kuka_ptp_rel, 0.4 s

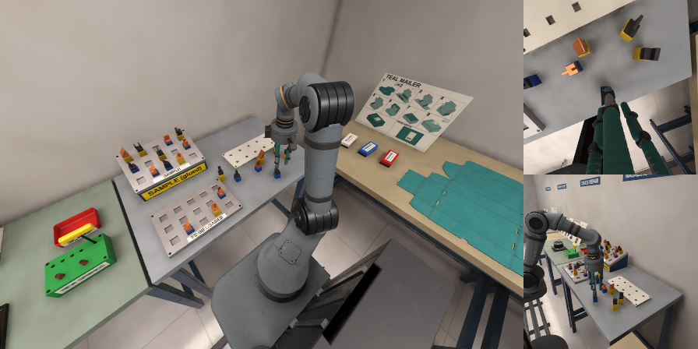R joints 78 -51 13 105 -20 71 -67, 381 -302 94, 1 -1 -100, 34 -94 1, 41. Torso joints 701. Base. Camera 0 119 652, 51 -42 -75, -64 -77 0

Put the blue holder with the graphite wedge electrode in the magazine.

PTP_REL {A1 1.03, A2 -3.16, A3 -0.14, A4 -0.11, A5 -0.44, A6 0.33, A7 11.76}
SET_torso({t1 -0.9})
